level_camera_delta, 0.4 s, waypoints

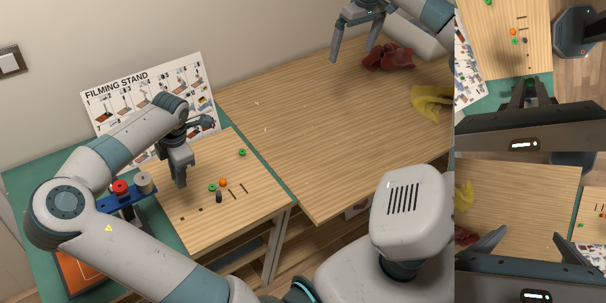R 401 775 1063, 0 100 0, -90 0 -44, 128. L -113 899 657, 1 100 0, 52 0 -86, 24. Camera 1123, 1 76 64, 100 -2 0

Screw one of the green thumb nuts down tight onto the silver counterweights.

R500500500500500500500 L424434485500470501476
